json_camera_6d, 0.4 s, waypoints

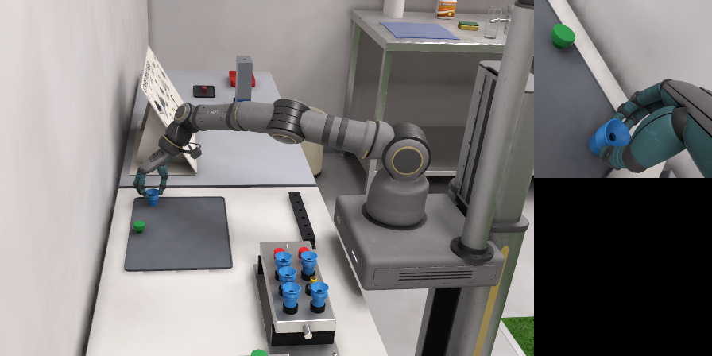R -296 36 1612, -5 89 45, -91 15 -40, 26, tips 13 20 105, 20 59 106, 5 59 105. Base. Camera 812, 5 -89 -45
{"arm": {"position": [-0.296, 0.036, 1.612], "rotation": [0.422, 0.428, -0.799, -0.905, 0.148, -0.399], "gripper": 0.026, "thumb": [0.013, 0.020, 0.105], "index": [0.020, 0.059, 0.106], "middle": [0.005, 0.059, 0.105]}, "base": [0.000, 0.000, 0.000]}

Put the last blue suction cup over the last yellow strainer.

{"arm": {"position": [-0.271, -0.011, 1.561], "rotation": [0.605, 0.388, -0.695, -0.795, 0.235, -0.560], "gripper": 0.011, "thumb": [0.014, 0.034, 0.102], "index": [0.019, 0.052, 0.104], "middle": [0.005, 0.051, 0.104]}, "base": [0.000, 0.000, 0.000]}
